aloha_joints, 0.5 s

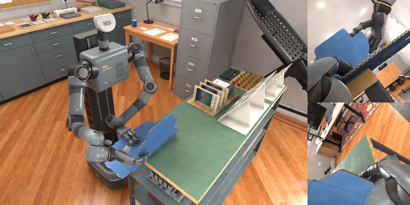R joints 23 32 15 87 87 -79 59, 638 -273 987, 0 100 -4, 85 -2 -52, 71, tips 17 3 124, 28 90 125, 6 90 125, -16 88 121. L joints 55 0 -106 75 -33 -95 119, 473 -196 825, 79 -9 -60, -60 6 -80, 96, tips 17 13 122, 29 -105 124, 6 -106 125, -18 -107 121. Torso joints 621. Base. Camera 1149 -772 1786, -53 61 -59, 75 67 1
[0.952, 0.002, -1.858, 1.314, -0.568, -1.662, 2.084, 1.00, 0.017, 0.013, 0.122, 0.029, -0.105, 0.124, 0.006, -0.106, 0.125, -0.018, -0.107, 0.121, 0.396, 0.556, 0.256, 1.522, 1.514, -1.378, 1.026, 0.73, 0.017, 0.003, 0.124, 0.028, 0.090, 0.125, 0.006, 0.090, 0.125, -0.016, 0.088, 0.121, 0.621, 0.000, 0.000, 0.000]

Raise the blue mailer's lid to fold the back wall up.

[1.009, 0.262, -1.822, 1.713, -0.560, -1.670, 1.985, 0.96, 0.017, 0.013, 0.122, 0.029, -0.098, 0.126, 0.006, -0.101, 0.125, -0.018, -0.107, 0.121, 0.530, 0.688, 0.301, 1.208, 1.591, -1.540, 0.738, 0.75, 0.017, 0.002, 0.124, 0.028, 0.091, 0.125, 0.006, 0.091, 0.125, -0.016, 0.091, 0.121, 0.620, 0.000, 0.000, 0.000]
